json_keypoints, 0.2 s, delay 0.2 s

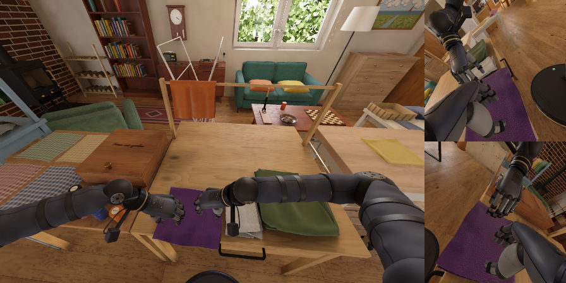R 359 12 874, 0 2 -100, 26 96 2, 44, tips 16 20 124, 21 78 126, 4 80 125, -12 78 121, -27 80 109. L 331 158 874, 0 -2 -100, -5 100 -2, 43, tips 15 -20 124, 21 -77 125, 4 -79 125, -13 -77 122, -28 -79 109. Base. Head 0 41. Camera 134 0 1438, 75 0 -66, 0 -100 0
{"right": {"points": [358.9, 9.7, 993.5, 350.7, -18.8, 872.9, 367.5, 42.8, 874.2], "thumb": [15.6, 20.0, 124.2], "index": [20.8, 78.0, 125.6], "middle": [4.1, 79.8, 125.2], "ring": [-12.4, 78.0, 121.4], "little": [-27.5, 79.8, 108.9]}, "left": {"points": [331.1, 160.4, 993.5, 330.0, 189.2, 872.9, 332.8, 126.3, 874.2], "thumb": [15.4, -19.8, 124.3], "index": [21.0, -76.7, 125.4], "middle": [4.0, -78.9, 125.2], "ring": [-12.9, -77.4, 121.5], "little": [-27.6, -78.9, 109.0]}, "base": [0.0, 0.0, 0.000], "head": [0.000, 0.722]}

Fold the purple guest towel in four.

{"right": {"points": [407.5, -2.9, 991.1, 403.2, -22.0, 870.5, 413.7, 22.5, 871.8], "thumb": [16.2, 36.1, 120.4], "index": [21.1, 65.6, 123.6], "middle": [4.1, 72.5, 124.1], "ring": [-12.5, 74.4, 121.4], "little": [-27.5, 76.0, 108.9]}, "left": {"points": [326.7, 130.2, 990.4, 326.5, 146.3, 869.9, 327.0, 106.8, 871.1], "thumb": [16.3, -40.1, 119.5], "index": [21.0, -63.9, 123.4], "middle": [4.1, -70.6, 123.5], "ring": [-12.9, -74.5, 121.5], "little": [-27.6, -76.4, 109.0]}}
